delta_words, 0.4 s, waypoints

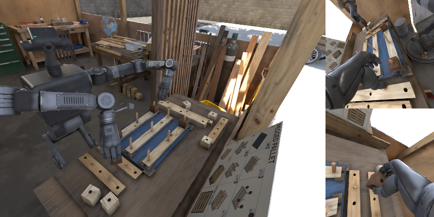R -170 548 435, -1 100 -2, 35 -1 -94, 45, tips 15 17 125, 20 76 126, 5 77 126, -13 77 122, -27 72 109. L 24 562 948, -2 100 1, 39 0 92, 60, tips 15 -9 125, 21 -84 126, 4 -85 126, -13 -84 122, -27 -87 109. Base. Camera 726, 3 58 82, 100 -5 0

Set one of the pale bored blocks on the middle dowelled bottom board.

R right 105 up 21 away 50 ccw 27 close 16t501522496i500488498m500493498r500498500l500500500 L right 97 down 24 away 30 ccw 27 tipright 1 open 1t500500500i500500500m500500500r500500500l500500500 B500500500
